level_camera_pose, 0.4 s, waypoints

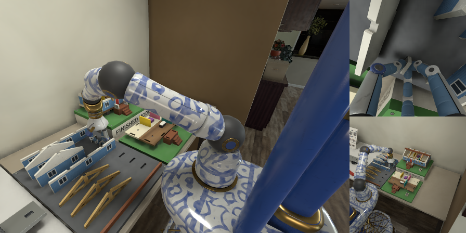R -333 536 614, 0 100 0, -88 0 48, 1, tips 0 -13 146, 4 4 145, -6 4 144. Base. Camera 558, 3 51 86, 100 -7 0
R417634403500600500412500548001t500500500i500500500m500500500 B500500500

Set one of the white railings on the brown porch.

R417632404500600500412500548027t500526483i472482473m527484476
